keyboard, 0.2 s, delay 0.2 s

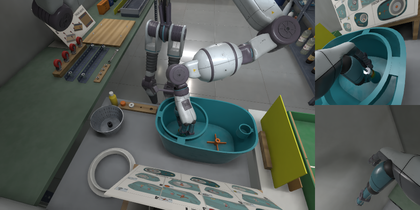R -293 -30 386, 30 43 -85, -92 -11 -37, 119, tips 21 -14 152, 30 130 154, 6 130 155. L 98 661 397, -2 100 -2, -46 0 89, 18, tips 15 -39 153, 38 -72 155, 15 -81 155. Camera 749, -2 78 63, 100 2 0

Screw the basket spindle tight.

L> z5 thumb 0 4 0 index 2 -3 0 middle -1 -3 0
